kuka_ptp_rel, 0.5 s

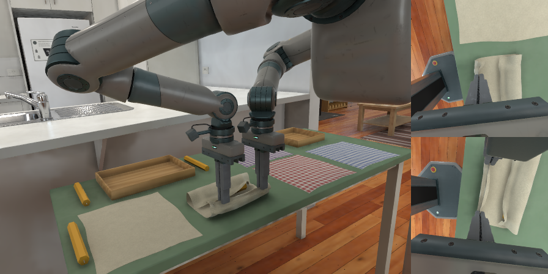R joints 77 11 -119 125 60 -73 38, 339 -8 51, 0 0 -100, 100 -10 0, 2. L joints 76 31 -120 132 56 -73 14, 357 134 51, -1 1 -100, 100 -10 -1, 2. Torso joints 741. Base. Camera -165 616 413, 75 -61 -25, -64 -77 -5

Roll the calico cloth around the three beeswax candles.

R: PTP_REL {A1 0.25, A2 0.05, A3 0.20, A4 0.25, A5 0.30, A6 -0.12, A7 0.03}
R: GRIP(4.4)
L: PTP_REL {A1 0.33, A2 0.15, A3 0.20, A4 0.06, A5 0.46, A6 -0.01, A7 -0.27}
L: GRIP(4.7)
